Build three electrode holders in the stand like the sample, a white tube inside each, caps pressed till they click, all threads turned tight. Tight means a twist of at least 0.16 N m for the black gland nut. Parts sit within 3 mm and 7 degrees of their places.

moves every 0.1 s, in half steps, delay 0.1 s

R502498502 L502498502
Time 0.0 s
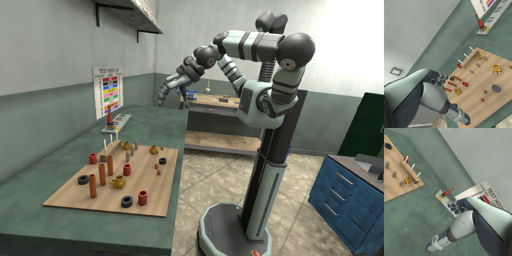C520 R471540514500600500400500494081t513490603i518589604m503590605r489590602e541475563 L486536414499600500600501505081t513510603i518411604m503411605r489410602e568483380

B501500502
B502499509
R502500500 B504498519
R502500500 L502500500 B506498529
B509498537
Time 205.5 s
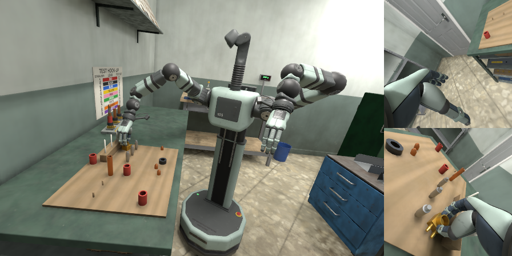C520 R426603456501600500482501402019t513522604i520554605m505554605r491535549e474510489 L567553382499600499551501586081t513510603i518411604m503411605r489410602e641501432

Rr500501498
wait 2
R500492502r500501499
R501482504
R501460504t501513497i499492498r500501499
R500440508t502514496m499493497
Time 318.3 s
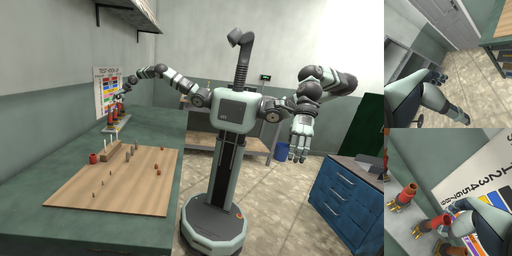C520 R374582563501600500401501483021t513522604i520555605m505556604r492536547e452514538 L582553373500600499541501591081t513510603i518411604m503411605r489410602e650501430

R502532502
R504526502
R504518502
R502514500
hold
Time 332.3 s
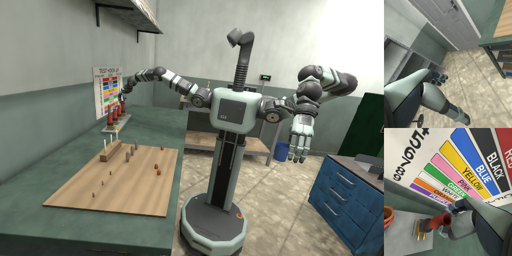C520 R372584588499600504414498551021t512522604i520556605m506555605r492536547e451518537 L582553373500600499541501591081t513510603i518411604m503411605r489410602e650501430

R504526502
R502520502
R502514500
hold
R504500502
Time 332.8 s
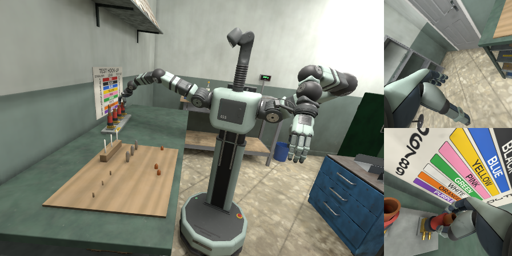C520 R372590588499600504414497551021t512522604i520556605m506555605r492536547e450521537 L582553373500600499541501591081t513510603i518411604m503411605r489410602e650501430

hold
hold
R502502500t501508499i499495499m500496499
R502504500t500503500i500498500m500499500
Rt500499500i500501500m500501500
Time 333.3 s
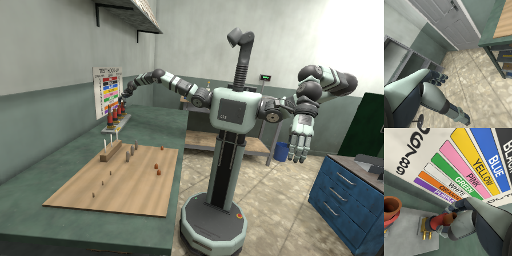C520 R372590588499600504414497551023t512521605i520556606m506555606r492536547e450521537 L582553373500600499541501591081t513510603i518411604m503411605r489410602e650501430

hold
Ri500501500m500501500
R502496502t500499500i500501500m500501500
R502488502t500497500i500503500m500503500
R504474502t500494500i500506500m500507500r500499502
R504448500t501496500r500499504e505482492
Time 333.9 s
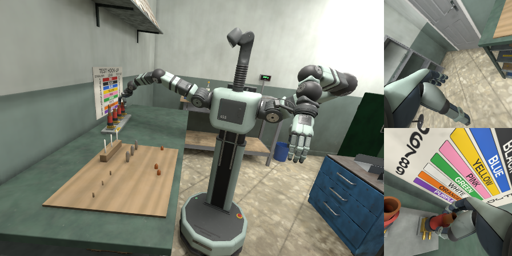C520 R372587588499600504414498551033t512516604i520561606m506561606r492535548e450520537 L582553373500600499541501591081t513510603i518411604m503411605r489410602e650501430

R505432492r500498505
R513446461m499501500r500499505
R521480434r500500504
R515518443r500500503
R508542473
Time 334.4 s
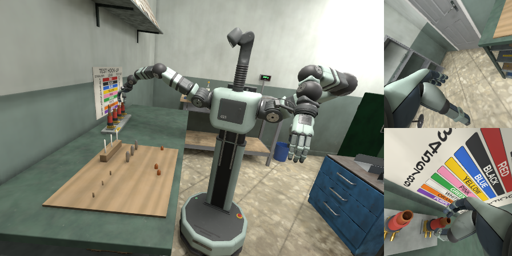C520 R375582577499600504414497551036t513515604i520563606m505563606r492534555e452512526 L583554372500600499541501591081t513510603i518411604m503411605r489410602e650501430

R504534498
hold
hold
R504496500
hold
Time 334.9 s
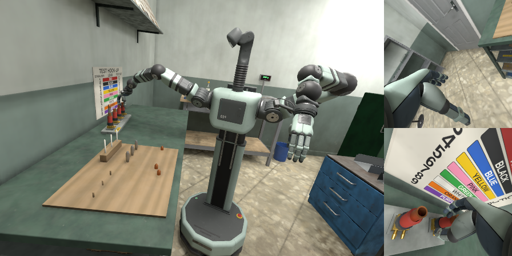C520 R375585577499600504414497551036t513515604i520563606m505563606r492534555e451514526 L582553373500600499541501591081t513510603i518411604m503411605r489410602e651501430

hold
hold
R502498500
hold
hold
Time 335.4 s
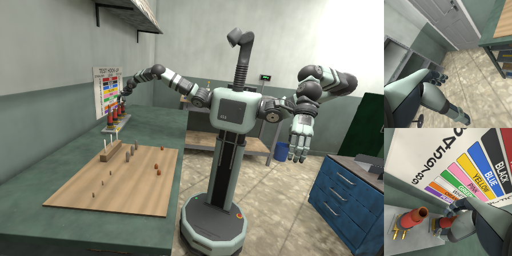C520 R375585577499600504414498551036t513515604i520563606m505563606r492534555e451514525 L582553373500600499541501591081t513510603i518411604m503411605r489410602e650501430

hold
Ri500501500
Rt500494501i499508501m500492496
Rt500485501i496517501m499481483
Rt500479500i496521499m500475467
Rt500481498i495516497m501483463
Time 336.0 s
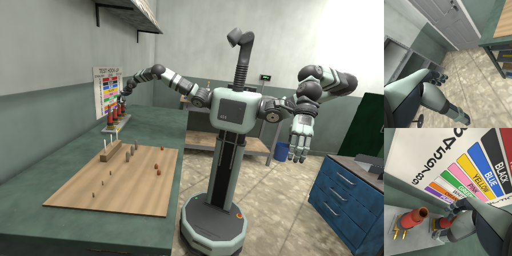C520 R375585577499600504414498551051t513498605i516583606m504540580r492534555e451514525 L582553373500600499541501591081t513510603i518411604m503411605r489410602e650501430

Ri496509497m501493478
Rm500499490
Rm500500496
hold
R505488492t500502501i500497501m500500499
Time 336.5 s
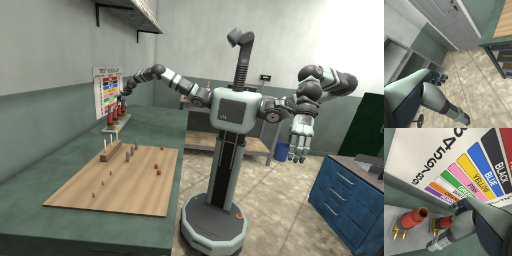C520 R375585577499600504414498551060t512490603i513589604m505537562r492534555e451514525 L582553373500600499541501591081t513510603i518411604m503411605r489410602e650501430

R510470475t500506501i500493502
R516456449t500509501i500490501
R524456424t500511501i500489501
R527460408i500490499
R528466401t500505500i500490500
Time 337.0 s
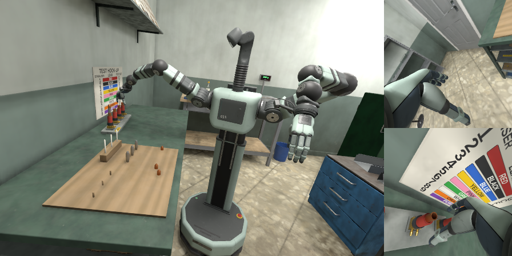C520 R379576562499600504414497551042t512501606i513575605m505537563r492534555e456505512 L582553373500600499541501591081t513510603i518411604m503411605r489410602e650501430

R528470399498500498500t500503499i500490500
R530472399t500503498i500489500
R530472399t500506499i500489500e546484424
R530472397t500509500i500495500e548488426
R530472397498500500500t500510500i500495500e551488434
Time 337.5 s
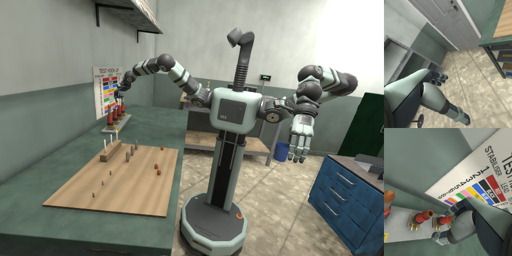C520 R386569535500600503414498551026t513509605i513560605m505537563r492534555e468499491 L582553373500600499541501591081t513510603i518411604m503411605r489410602e650501430

R530472399t500511500
R530474401t500502499i500495499
R528476399t500510498i501487497m500500498r500500499
R528486399498500498500t500501500i499500500m501500500r499500500
R528500395t500503501i499504501m500500501
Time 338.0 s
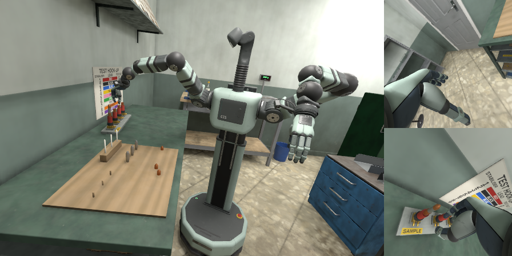C520 R393563507500600502414499551010t513521604i513551604m505537561r492534555e482497478 L583553373500600499541501591081t513510603i518411604m503411605r489410602e651501430

R528514399t500500501m500500501r500500501
R528520399
R528520399e533522461
R528520397498500500500e529524464
R526522400e526524470
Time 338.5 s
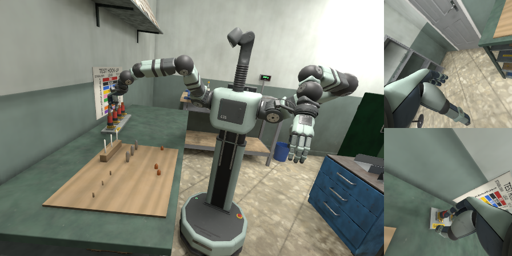C520 R400568480500600502414499551013t513521605i512557605m505537563r492534556e492501467 L583553373500600499541501591081t513510603i518411604m503411605r489410602e651501430

R526522400e522522474
R528520401e518522476
R528520399498498498500e514524479
R528520397
R528522397498500500500
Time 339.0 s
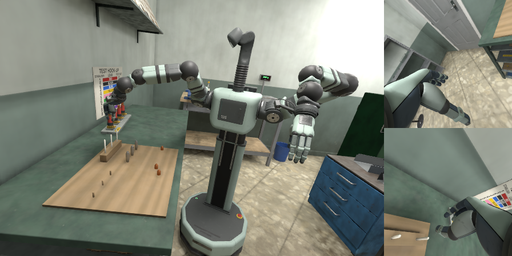C520 R408575450501600501414500550013t513521605i512557605m505537563r492534556e497507461 L583553373499600499541501591081t513510603i518411604m503411605r489410602e651501430

R526522400
R528522401498500500500
R524526418
R516532445
R508528471
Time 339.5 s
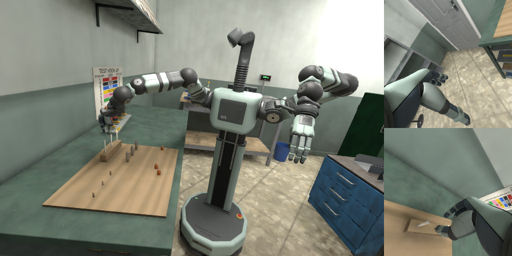C520 R413582429500600500414500551013t513521605i512557605m505537563r492534556e496515458 L583553372499600499541501591081t513510603i518411604m503411605r489410602e651501430

R503514490
hold
hold
hold
hold
hold
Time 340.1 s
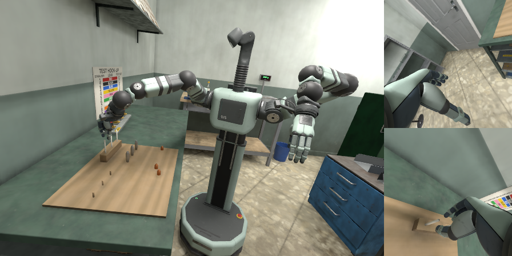C520 R414583428500600500414500551013t513521605i512557605m505537563r492534556e495516457 L583553373499600499541501591081t513510603i518411604m503411605r489410602e651501430

R498500506
hold
hold
hold
R498504500
R496510498500500498500
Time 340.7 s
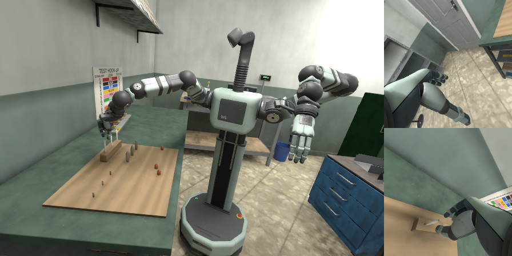C520 R413584428500600500414500551013t513521605i512557605m505537563r492534556e495517457 L583553373499600499541501591081t513510603i518411604m503411605r489410602e651501430

R496518498
R496520500
R500518502
R502512502
R502506502
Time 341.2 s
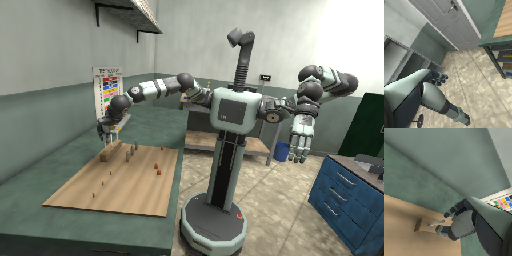C520 R413588428501600500414501551013t513521605i512557605m505537563r492534556e493519457 L583553373499600499541501591081t513510603i518411604m503411605r489410602e651501430

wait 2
Rt500503500i500498500
Rt500506500i500495500
Rt500506500i501495500
Rt500506500i501494500
Rt500505500i501494500
